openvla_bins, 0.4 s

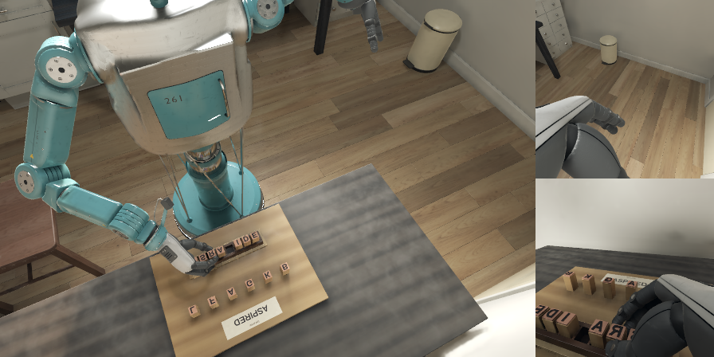R -152 203 832, 62 14 77, 40 79 -47, 15, tips 15 31 124, 23 61 125, 6 61 125. L 260 -328 754, 42 82 38, -34 53 -78, 96, tips 15 12 123, 21 -106 124, 4 -106 125. Base. Camera 1675, 0 -51 -86

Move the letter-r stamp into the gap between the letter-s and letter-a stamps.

128 128 128 130 128 130 46 126 113 133 129 137 130 128 137 131 128 128 128 128 128 128 255 128 128 128 128 128 128 128 128 128 128 128 128
